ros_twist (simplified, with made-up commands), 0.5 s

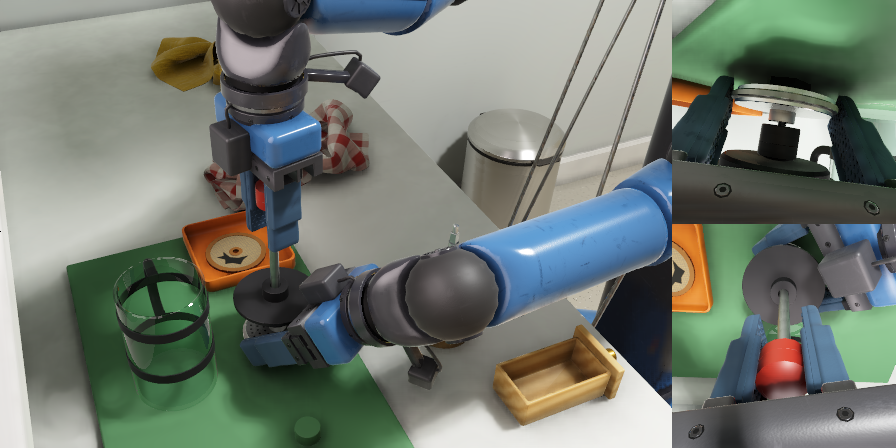R 587 111 162, 1 0 -100, -22 97 0, 27. L 586 114 31, 45 -65 -61, 82 57 0, 70. Base. Camera 746 624 579, -31 -72 -62, -92 39 1

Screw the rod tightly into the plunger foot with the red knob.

right_twist: {linear: {x: 0.000, y: 0.000, z: 0.000}, angular: {x: 0.00, y: 0.01, z: -2.11}}
right_gripper: {position: 0.019}
left_twist: {linear: {x: 0.000, y: 0.000, z: 0.000}, angular: {x: 0.00, y: 0.00, z: 0.00}}
left_gripper: {position: 0.065}
cmd_vel: {linear: {x: 0.000, y: 0.000}, angular: {z: 0.000}}
